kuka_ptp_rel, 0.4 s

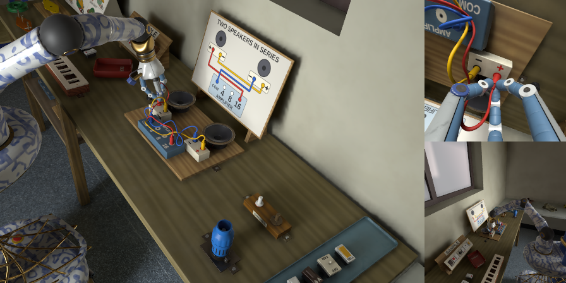R joints -120 -55 -116 92 -67 64 -39, 565 -222 77, 14 -19 -97, 50 86 -10, 3, tips 0 -12 146, 7 5 145, -7 4 146. Torso joints 501. Base. Camera -258 -992 850, 64 41 -65, 59 -80 8

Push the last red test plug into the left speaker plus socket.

PTP_REL {A1 0.60, A2 1.03, A3 1.02, A4 0.17, A5 0.67, A6 0.48, A7 -0.27}
GRIP(0.0)
